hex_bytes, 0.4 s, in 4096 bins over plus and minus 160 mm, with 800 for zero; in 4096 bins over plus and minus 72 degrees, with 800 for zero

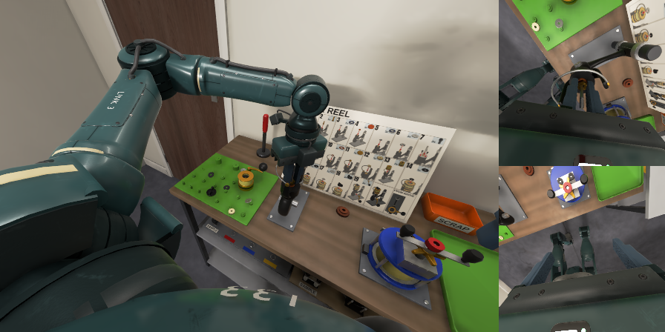R 296 166 52, 0 100 0, 80 0 -60, 110. L 109 312 318, 0 100 0, 95 0 31, 16. Base. Head 37 40. Camera 483, 0 64 77, 100 0 0

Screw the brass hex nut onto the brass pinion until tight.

8008008008008008000007FB7FC80180A801D1DFFF800800800800800
